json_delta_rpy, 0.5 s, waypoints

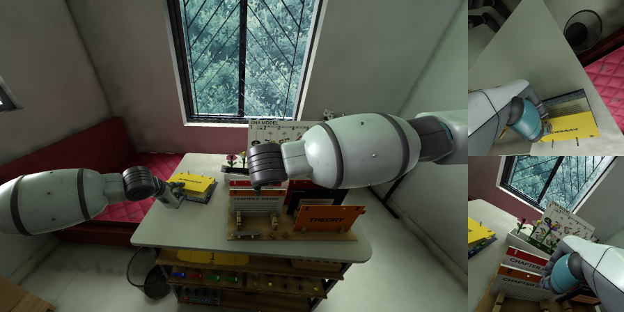R 667 -91 159, 10 -3 -99, 95 -29 11, 0, tips 21 48 154, 25 68 156, 9 54 93. L 776 236 64, 93 -22 -30, 35 25 90, 0, tips 21 -46 153, 25 -66 155, 9 -56 78. Base. Head 0 32. Camera 243 0 569, 85 0 -53, 0 -100 0

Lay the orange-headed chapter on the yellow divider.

{"right": {"position": {"x": -0.1, "y": -0.2, "z": 0.1}, "thumb": {"thumb_x": 0.8, "thumb_y": 8.2, "thumb_z": -3.6}, "index": {"index_x": 1.0, "index_y": -5.9, "index_z": -2.8}, "middle": {"middle_x": 0.0, "middle_y": -0.7, "middle_z": -7.8}}, "left": {"position": {"x": -0.9, "y": 0.0, "z": -0.2}, "grip": 0.01, "thumb": {"thumb_x": 0.8, "thumb_y": 4.7, "thumb_z": 1.0}, "index": {"index_x": -1.1, "index_y": -7.5, "index_z": -0.3}, "middle": {"middle_x": 0.0, "middle_y": 4.5, "middle_z": 9.6}}, "head": {"pan": -0.1, "tilt": 0.2}}
